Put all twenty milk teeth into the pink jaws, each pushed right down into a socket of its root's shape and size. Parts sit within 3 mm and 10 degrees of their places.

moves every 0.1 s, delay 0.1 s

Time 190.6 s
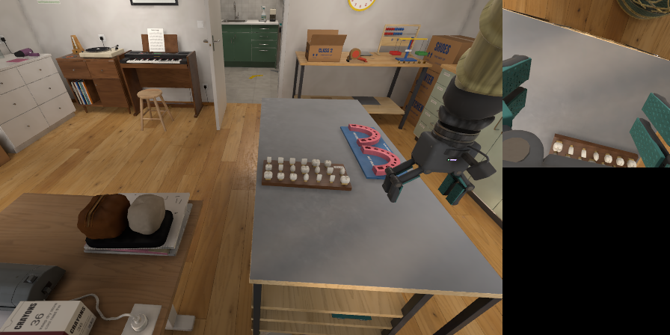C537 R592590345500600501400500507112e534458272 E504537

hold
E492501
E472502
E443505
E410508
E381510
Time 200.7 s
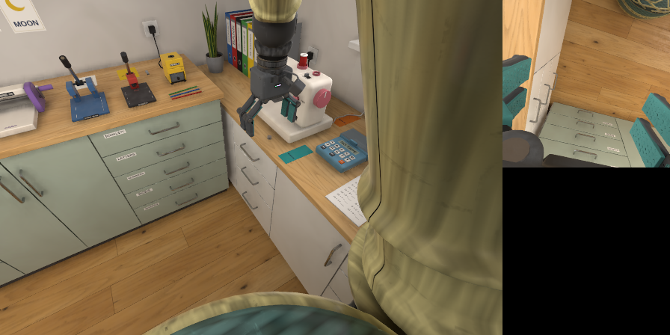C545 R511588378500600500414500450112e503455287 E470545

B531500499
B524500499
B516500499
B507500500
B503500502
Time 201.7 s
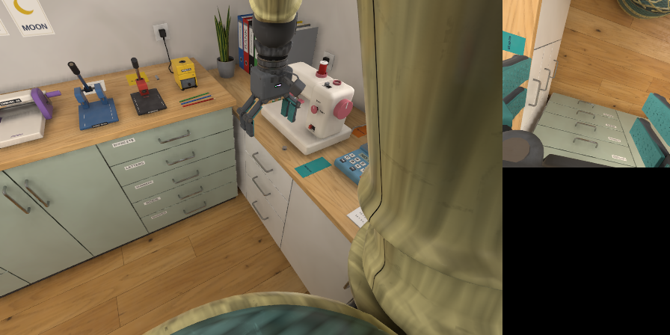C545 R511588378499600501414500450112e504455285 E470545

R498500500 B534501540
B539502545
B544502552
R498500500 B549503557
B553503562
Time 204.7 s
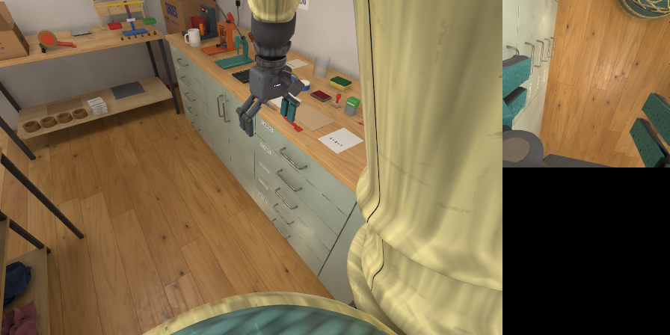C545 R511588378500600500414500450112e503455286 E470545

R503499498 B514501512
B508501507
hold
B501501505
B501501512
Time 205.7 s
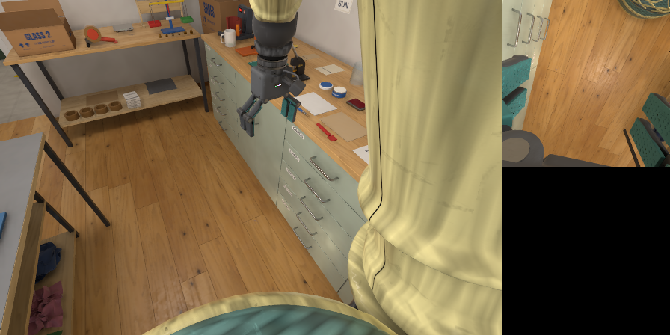C545 R511588378500600500414500450112e503455285 E470545

B508501545
B509501550
B509501555
B510501559
R499499499 B511501564
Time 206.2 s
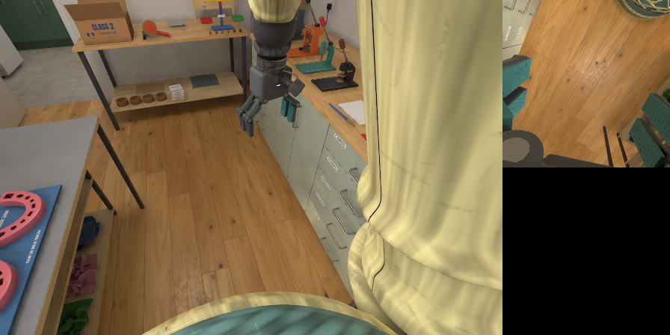C545 R511588378500600500414500450112e502455286 E470545

B511502568
B512502572
B512502575
B513502577
B513502579
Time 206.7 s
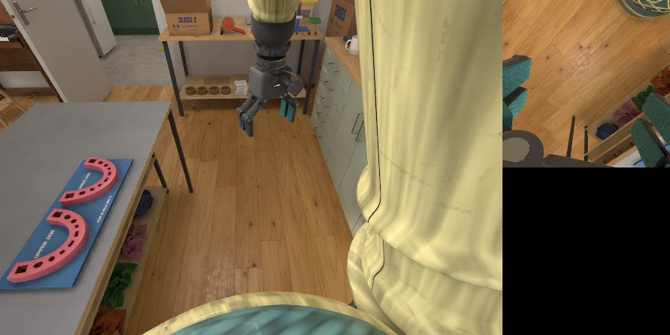C545 R511588378500600500414500450112e504455285 E470545

R499500500 B513502580
B513502582
B514502584
B514502584
B514502582
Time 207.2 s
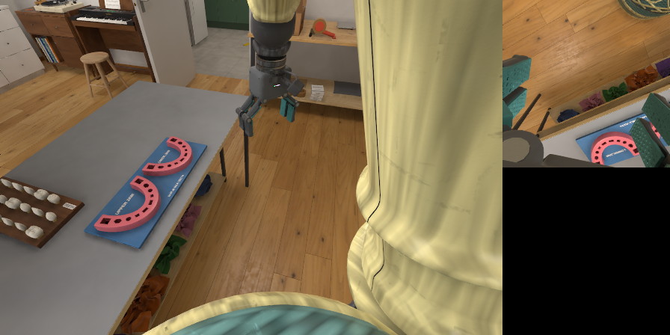C545 R510588378500600500414500450112e501455286 E470545

B513502581
B513503581
B513503580
B512503576
B512503573
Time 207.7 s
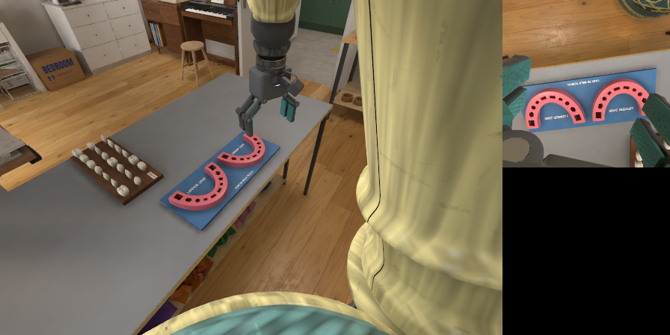C545 R511588378500600500414500450112e504455285 E470545

B511503571
B511503567
B510503565
B509503560
B508503557
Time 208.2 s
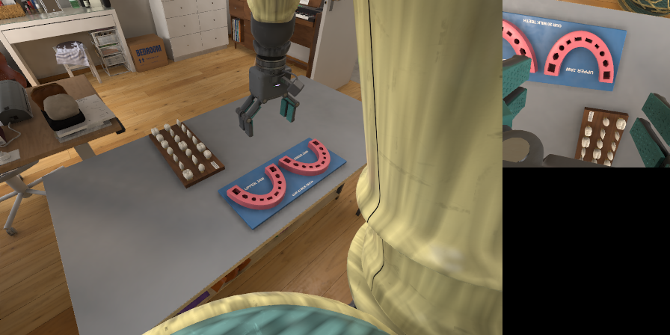C545 R511588378500600500414500450112e502455285 E470545

B508503553
B507503548
B506503542
R501499499 B505503538
B505503533
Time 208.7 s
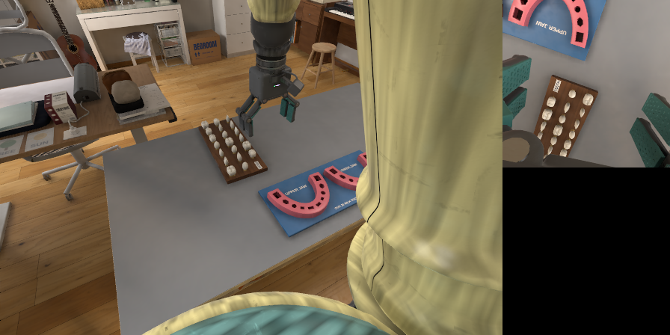C545 R511588378500600500414500450112e503455285 E470545

R501500499 B504503528
B503503521
B502503515
R502499500 B501503509
hold
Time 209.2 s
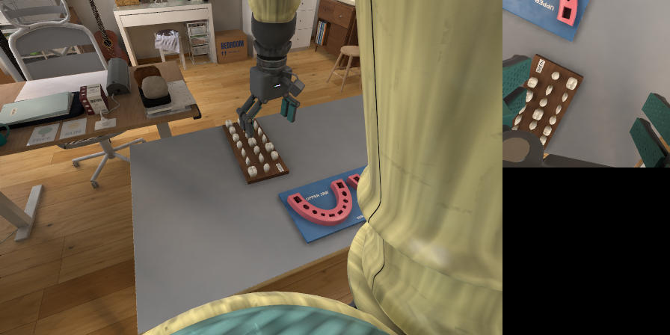C545 R511588378500600500414500450112e504455285 E470545

R500500500
hold
hold
hold
hold
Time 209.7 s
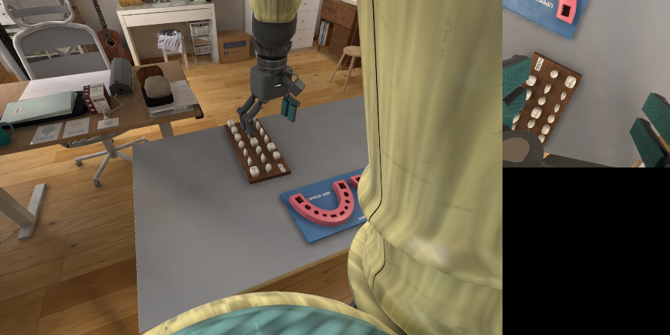C545 R511588378500600500414500450112e504455285 E470545

hold
B500500500
hold
Re500495505
R500501500e500492508
Re499490510
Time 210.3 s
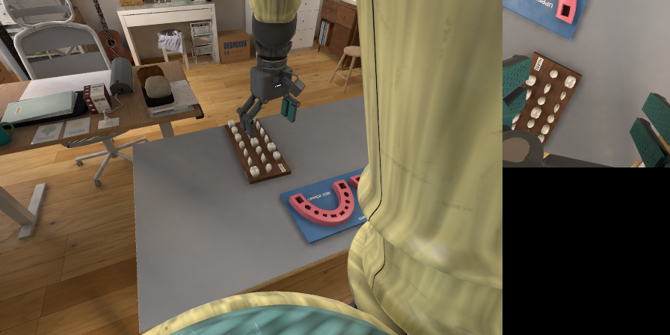C545 R511590378500600500414500450112e504455287 E470545

Re499489510
Re500487511
Re500486513
Re499485515
Re499484516
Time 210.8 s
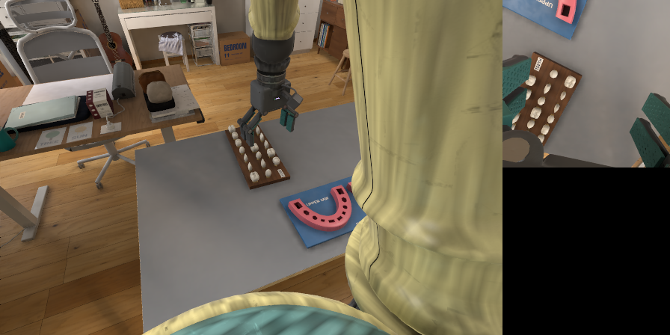C545 R511598378500600500414500450112e504457293 E470545

R500501499e500484517
Re501484517
R500500499e501484517
Re500485517
Re500485517
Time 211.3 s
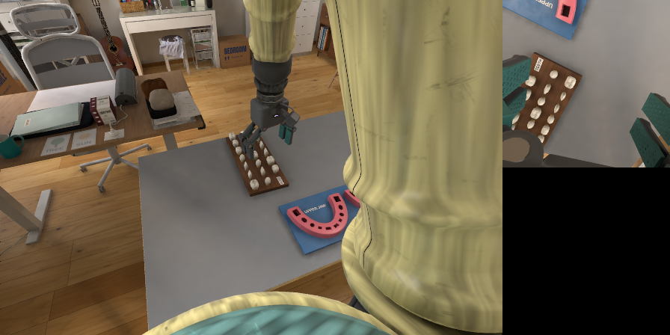C545 R511610378500600500414500450112e504460303 E470545

Re501486518
Re502486518
Re501487517
R500499499e501489515
Re501491512
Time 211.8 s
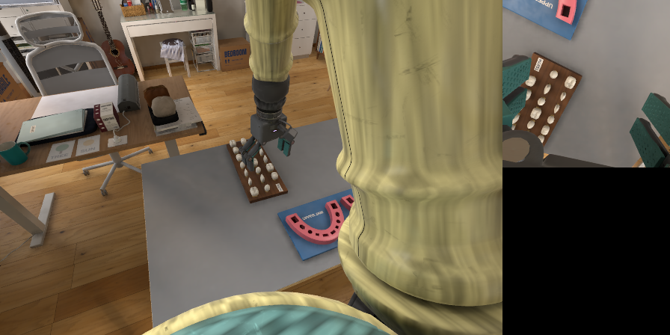C545 R511619378500600500414500450112e504462312 E470545

Re501493509
Re501495506
R500498500
hold
R500499500
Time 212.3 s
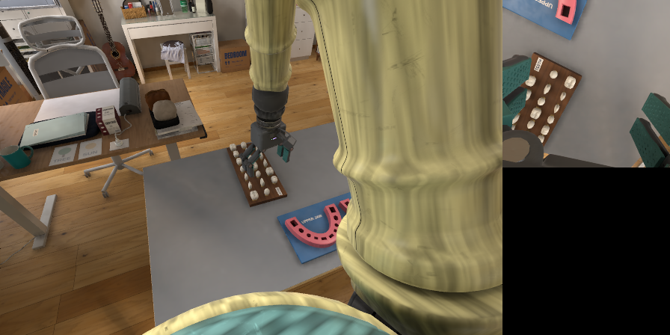C545 R511623378500600500414500450112e505464315 E470545

hold
hold
R500505504500501500460
R501512508500502500460
R502521515500502500460
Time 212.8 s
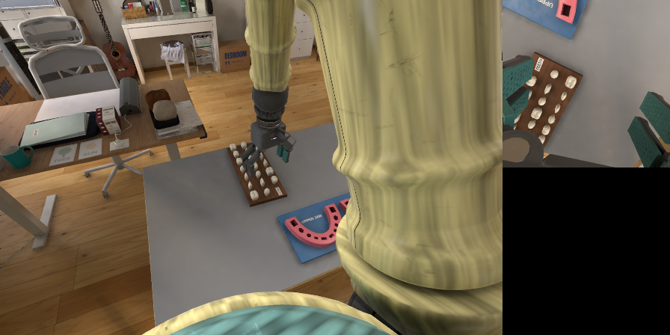C545 R511627381500600500413500451075e505466319 E470545

R503528520500503500460
R503534523500503500466
R503538524500504500500
R503539525500504500500
R503539526501504500500
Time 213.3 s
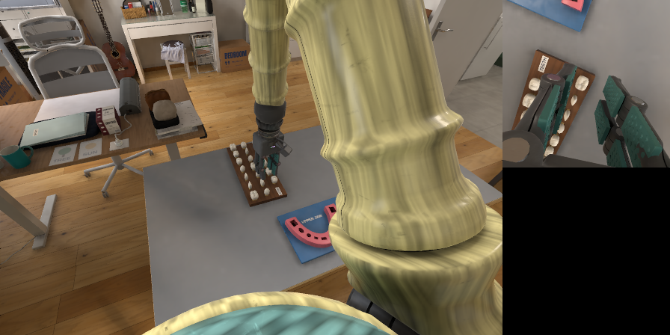C545 R513644392500600499410500456034e505480340 E470545

R503540525501504500500
R503540524501504500500e499534537
R502541522501504500500
R502541521501504500500
R502537518500504500500
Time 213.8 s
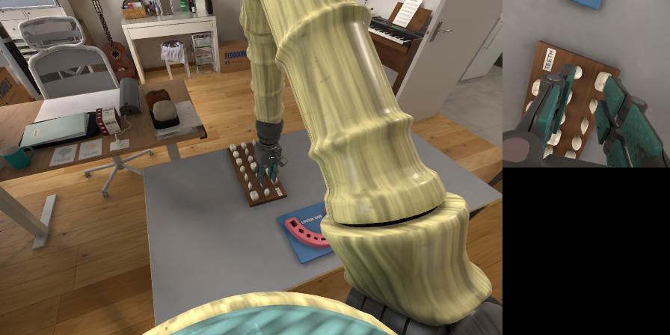C545 R515667405500600500407500463034e506500360 E470545

R502531514500504500500
R501523509
R500515505501501500500
R500506502
R500501500
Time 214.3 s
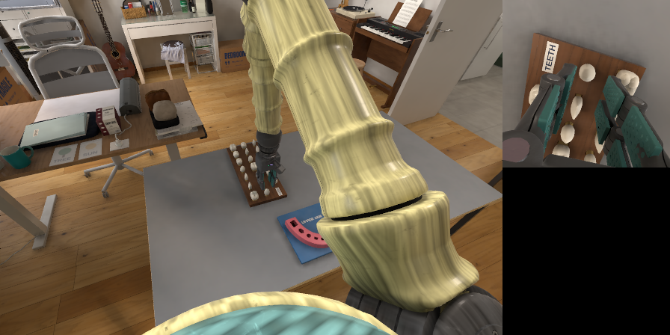C545 R515678410500600500406500467034e506510367 E470545

hold
hold
hold
hold
R500515501
R500529502500501501500
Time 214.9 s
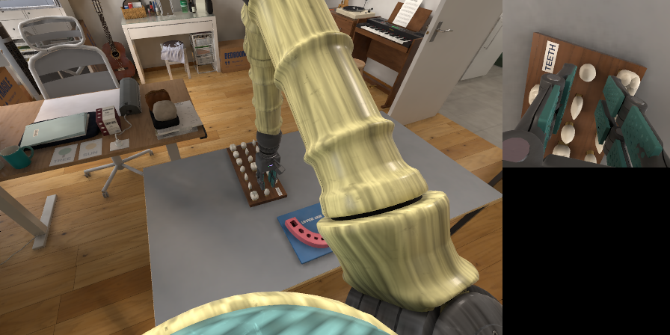C545 R515682411500600500406500467034e507512369 E470545

R500529502
R500518502
R500507499
hold
hold
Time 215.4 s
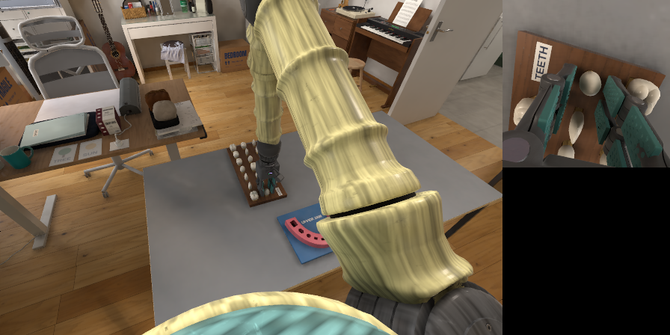C545 R515689411499600500405499468034e509519374 E470545

R500500500500500500466
hold
hold
hold
hold
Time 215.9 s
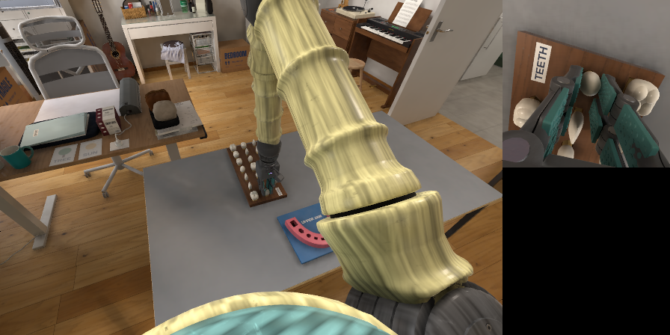C545 R515689411499600500405499468020e509519373 E470545

hold
R500493500
R500484500
R499473499
R501466499500499500500e494473482
R511460496500495500500
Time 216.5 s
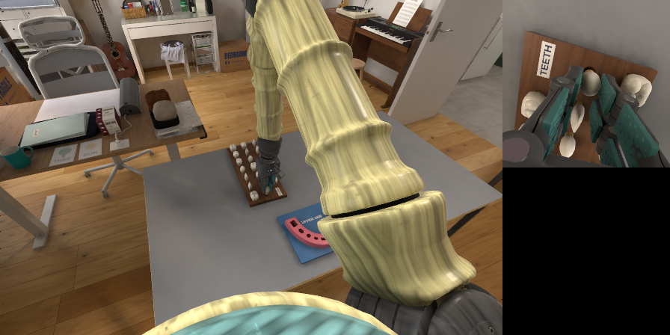C545 R515681411499600500405499468020e508510368 E470545

R523460492500492500500
R536469489500490500500
R546481486500490499500
R550491484499490499500
R551496483499490500500
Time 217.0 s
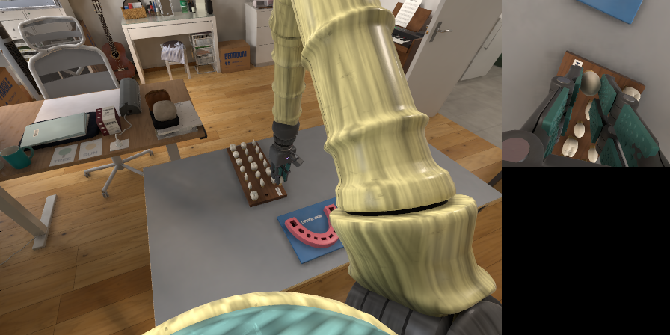C545 R535665404499600500413500451020e526496363 E470545

R552498483500490500500
R552499483500490499500
R552499483500490499500
R551499483500490499500
R551499483500490499500
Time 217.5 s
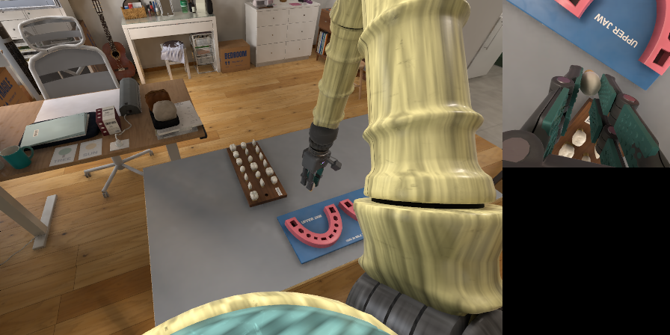C545 R560665396499600500422499437020e554493362 E470545

R552499483500490499500
R552500483500490500500
R551501483500490500500
R551503483500490499500
R549504484500490499500e536505491
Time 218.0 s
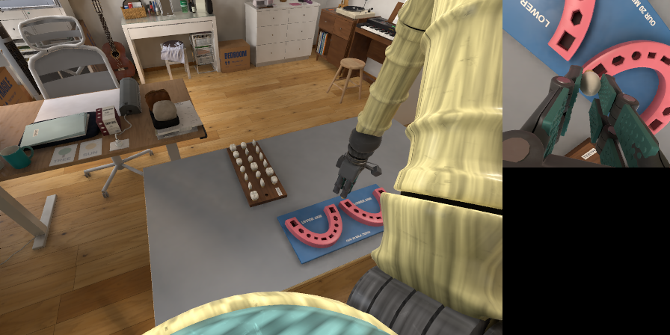C545 R591666386498600500437499422020e580493355 E470545

R541507486500490499500e531507493
R531509489500492499500
R519510494500494499500
R509509498
R503505499500499499500
